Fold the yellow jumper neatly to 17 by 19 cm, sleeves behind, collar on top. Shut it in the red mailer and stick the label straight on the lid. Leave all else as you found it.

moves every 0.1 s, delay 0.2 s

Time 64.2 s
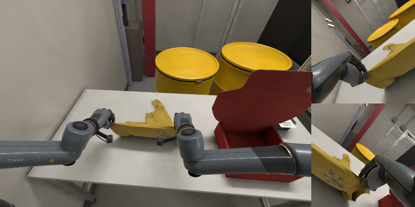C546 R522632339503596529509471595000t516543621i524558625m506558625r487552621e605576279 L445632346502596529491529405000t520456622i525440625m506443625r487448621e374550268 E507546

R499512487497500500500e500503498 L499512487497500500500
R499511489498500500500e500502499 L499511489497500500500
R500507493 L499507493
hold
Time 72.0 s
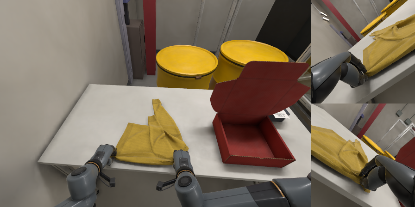C546 R522661314502597524510476597000t516544621i524557625m506558625r487552621e603591270 L447661321502597524490524403005t517463623i525441625m506442624r486441621e387595221 E507546

L500499499r500498500
hold
Lt500501500i500498500m500498500r500498500
Lt500502500i500498500m500498500r500497500
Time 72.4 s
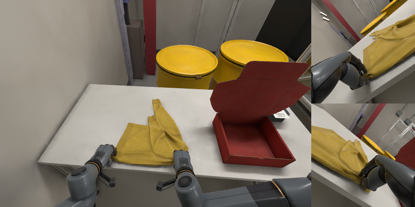C546 R522661314502597524510476597000t516544621i524557625m506558625r487552621e603591270 L447661321502597524490524403013t516468624i525439625m506439624r486438621e387595220 E507546

Li500498500m500498500
hold
Lt501502500i500499500m500499500r500499500
Lt501503500i500497500m500497500r500498500
L500499500r500498500
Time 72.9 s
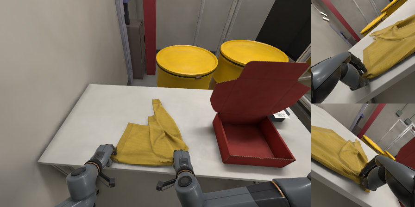C546 R522661314502597524510476597000t516544621i524557625m506558625r487552621e603591270 L447661321502597524490524403018t516470624i525436625m506436624r486435621e387595220 E507546

Lt500502500
Lm500499500r500498500
Lt500503500i500497500m500497500r500497500
hold
hold
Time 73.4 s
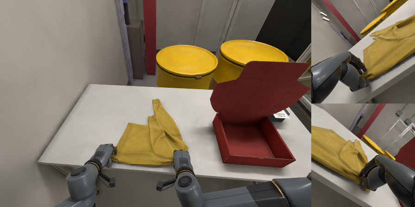C546 R522661314502597524510476597000t516544621i524557625m506558625r487552621e603591270 L447661321502597524490524403024t517473624i525433625m506433624r486432621e387595220 E507546

L500499500r500499500
L500496500499500500500t500502500i500498500m500498500r500498500
L501493501498500500500i500499500m500499500
L501487501497500500500t500502500i500498500m500498500r500498500
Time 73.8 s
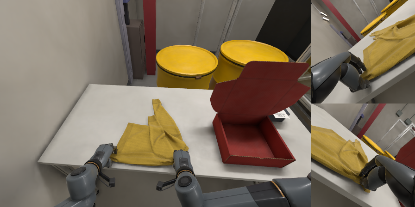C546 R522661314502597524510476597000t516544621i524557625m506558625r487552621e603591270 L446660321502597523490524403029t517476624i526431625m506430624r485430621e386594221 E507546

L501483501497500500500
L501480502497500500500t500502500i500498500m500498500r500498500
L501480502497500500500
L501483503497500500500t500502500i500498500m500498500
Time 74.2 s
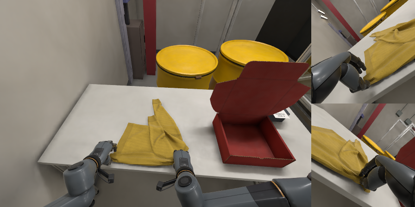C546 R522661314502597524510476597000t516544621i524557625m506558625r487552621e603591270 L447654321502598519490520402033t517478624i526429625m506428624r485428621e383591224 E507546

L503487505497500500500r500499500
L506490511497500501500e496501521
L510491517e499507527
L515492524498500500500
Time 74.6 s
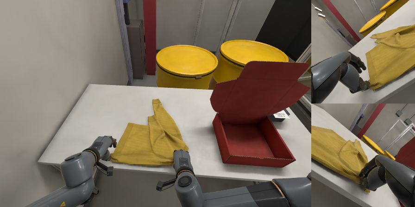C546 R522661314502597524510476597000t516544621i524557625m506558625r487552621e603591270 L448648324502599515490515402036t517479624i526427625m506427625r485427621e381589231 E507546

L519493529497500500500
L522493533497500500500
L523493535497500500500
L524494537498500500500
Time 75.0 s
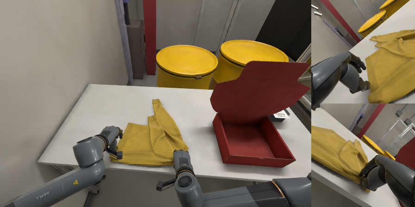C546 R522661314502597524510476597000t516544621i524557625m506558625r487552621e603591270 L456645335501599512491512401036t517479624i526427625m506427625r485427621e384597246 E507546

L525495537498501500500
L524496536498501500500
L523496535498500500500
L521498531498500500500e523504535
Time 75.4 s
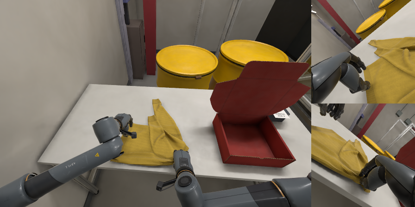C546 R522661314502597524510476597000t516544621i524557625m506558625r487552621e603591270 L466642351501600508490508401036t517479624i526427625m506427625r485427621e394604264 E507546

L519498528498500500500e520501531
L517500524498500500500e519501525
L516502521e518501521
L514504520499500500500
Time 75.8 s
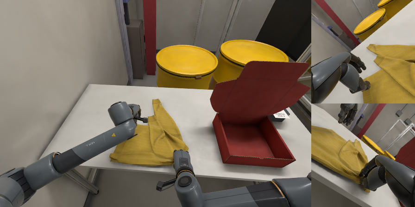C546 R522661314502597524510476597000t516544621i524557625m506558625r487552621e603591270 L475642363500600504490504401036t517479624i526427625m506427625r485427621e404605278 E507546

L513506519
L513508518
L513510516499500500500
L512511515
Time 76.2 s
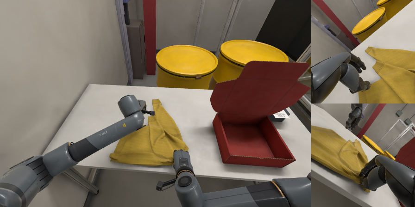C546 R522661314502597524510476597000t516544621i524557625m506558625r487552621e603591270 L481645372500600503490503401036t517479624i526427625m506427625r485427621e411606285 E507546

L512512515499500500500
L511512514
L510511513500500500500
L509512511
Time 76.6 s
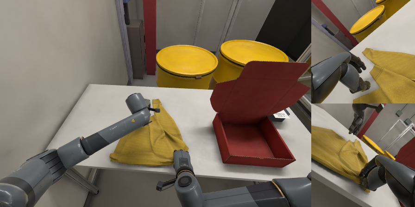C546 R522661314502597524510476597000t516544621i524557625m506558625r487552621e603591270 L486650378500600501490501400036t517479624i526427625m506427625r485427621e418606290 E507546

L508511510499500500500
L505508506
hold
hold
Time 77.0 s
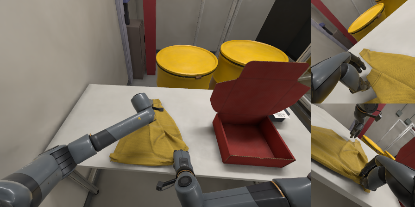C546 R522661314502597524510476597000t516544621i524557625m506558625r487552621e603591270 L489654382500600499490499400036t517479624i526427625m506427625r485427621e423606293 E507546

hold
hold
hold
L500501500
L501503498
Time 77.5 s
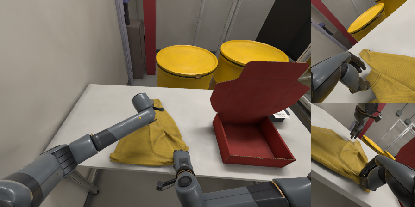C546 R522661314502597524510476597000t516544621i524557625m506558625r487552621e603591270 L489654382500600499490499400036t517479624i526427625m506427625r485427621e424606293 E507546

L501504497
L501505497
L501505497
L502505497
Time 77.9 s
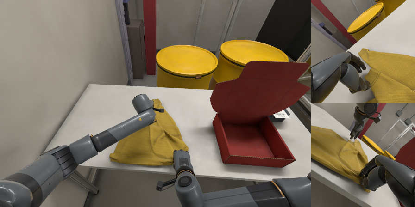C546 R522661314502597524510476597000t516544621i524557625m506558625r487552621e603591270 L489656382500600499490499400036t517479624i526427625m506427625r485427621e424606292 E507546

L502505497
L501505498
L500505498
L500505498
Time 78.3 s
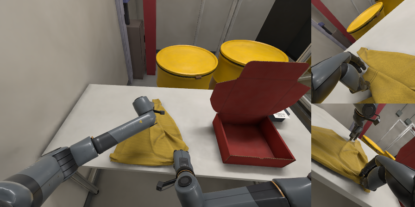C546 R522661314502597524510476597000t516544621i524557625m506558625r487552621e603591270 L490658380500600499490499400036t517479624i526427625m506427625r485427621e424607291 E507546

L501506499
L501506499
L500506499
L500506500
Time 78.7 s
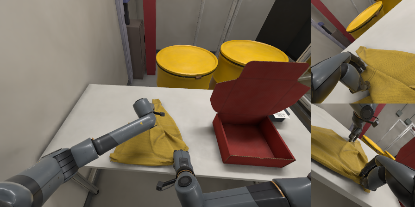C546 R522661314502597524510476597000t516543621i524557625m506558625r487552621e603591270 L490661380500600499490499400036t517479624i526427625m506427625r485427621e424608291 E507546

L500505500
L500505500
L500505500
L500500500
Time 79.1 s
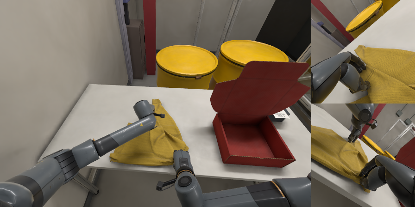C546 R522661314502597524510476597000t516543621i524557625m506558625r487552621e603591270 L490663380500600500490500400036t517479624i526427625m506427624r485427621e425608290 E507546

hold
hold
hold
hold
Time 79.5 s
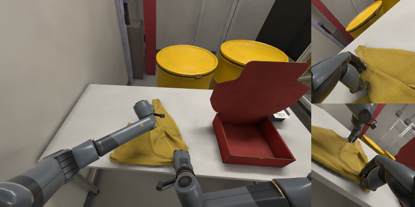C546 R522661314502597524510476597000t516543621i524557625m506558625r487552621e603591269 L490662380500600500490500400036t517480624i526427625m506427624r485427621e425608290 E507546

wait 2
L499501500
L499502500
hold
L500502500
L500503500i500499500
Lt500498500i500502500m500502500r500502500
Lt500493499i500503500m500501500r501506500
Lt501487497i499507499m500503499
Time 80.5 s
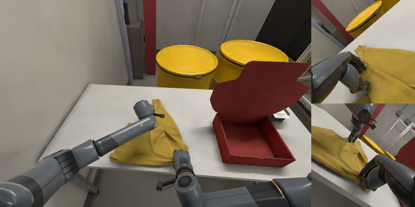C546 R522661314502597524510476597000t516543621i524557625m506558625r487552621e603591270 L490663380500600500490500400036t517480624i526427625m506427624r485427621e425608290 E507546

Lt501483496i499509498m500504499r500505500
L500503499t501484496i499509498m500505499r500503500
L500503499t501486496i499509498m500506499r500503500
Lt501493498i500505499r500503500
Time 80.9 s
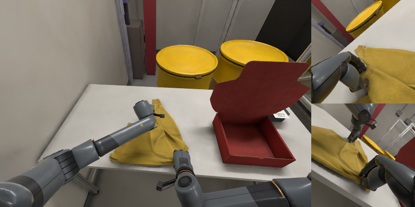C546 R522661314502597524510476597000t516543621i524557625m506558625r487552621e603591270 L490663380500600500490500400017t518466621i525435623m506430624r486433621e425608290 E507546

Lt500501501i500501500m500502500r500503500
L500503500t499506503i500498501m500501501r500504500
Lt499508503m500500501
Lt499507502i500497502
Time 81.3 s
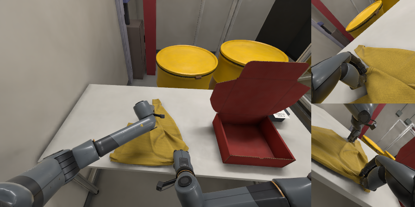C546 R522661314502597524510476597000t516543621i524557625m506558625r487552621e603591270 L490663380500600500490500400004t518458619i525441622m506435623r486436621e425608290 E507546

Lt500505502m500499501r500502500
Lt500504502i500496502
Lt500504501r500499500
Lt500505501m500500501r500496500
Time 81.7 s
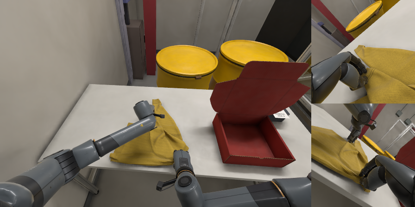C546 R522661314502597524510476597000t516543621i524557625m506558625r487552621e603591270 L490663380500600500490500400011t517466622i525440623m506435624r486440621e425608290 E507546

Lt499506501i500495501
Lt499502501i500498501m500501501r500499500
L499503499t500498500r500504500
Lt501487497i500505499m500502499
Lt502478492i499511496m500506497r500504500
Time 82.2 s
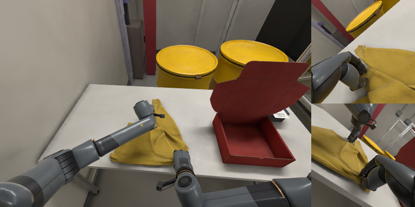C546 R522661314502597524510476597000t516543621i524557625m506558625r487552621e603591270 L490663380500600500490500400015t517469623i525439624m506436624r486437621e425608290 E507546

Lt503476490i499513495m500507497r500503500
Lt503481491i499511496m500506498
L500503500
Lt503485494r500501500
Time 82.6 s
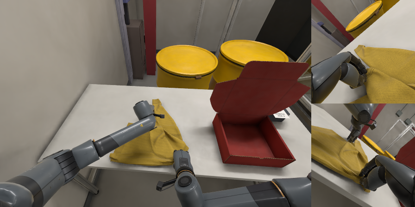C546 R522661314502597524510476597000t516543621i524557625m506558625r487552621e603591270 L490663380500600500490500400000t517456619i524443622m506442622r486442621e425608290 E507546

Lt503484493i499512496m500503499r500502500
L500503500t503483492i499513495m500504499
Lt503482492i499514495m500505499r500502500
Lr500502500
Lt504481491i499514494
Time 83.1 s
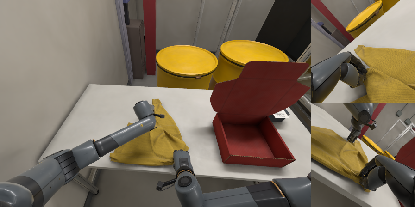C546 R522661314502597524510476597000t516543621i524557625m506558625r487552621e603591270 L490663380500600500490500400000t517455620i524443623m506443623r487445621e425608290 E507546

Li499515494m500506498r500502500
hold
L500503500t504480490
Li499515494
Lm500506498
Lr500501500
Li499516494
Lt504479490
L500500500500500500500
L500498499i499516493m500507497r500501500
L499495499t504478489
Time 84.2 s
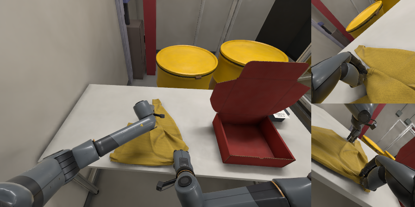C546 R522661314502597524510476597000t516543621i524557625m506558625r487552621e603591270 L490663380500600500490500400000t516455621i524444624m506444623r487447621e425608290 E507546

L498489498
L497486496
L497484495i499517493
L497484494
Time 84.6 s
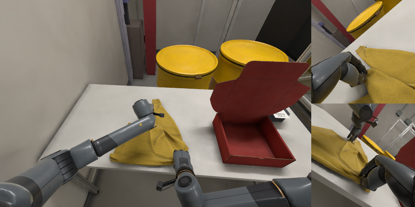C546 R522661314502597524510476597000t516543621i524557625m506558625r487552621e603591270 L489659379500600500490500400000t516455621i524444624m506444623r487448621e423608289 E507546

L495484491501502500500m500508497
L494484489502504500500r500501500
L492485487503504500500
L492486486503504499500m500509496
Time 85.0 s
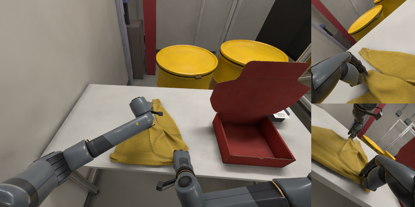C546 R522661314502597524510476597000t516543621i524557625m506558625r487552621e603591269 L487652375500600502487502401000t516451620i524447624m506443624r487448621e418608287 E507546

L492488486503503499500i499515493
L493490487502503500500
L496494492501502500500
hold
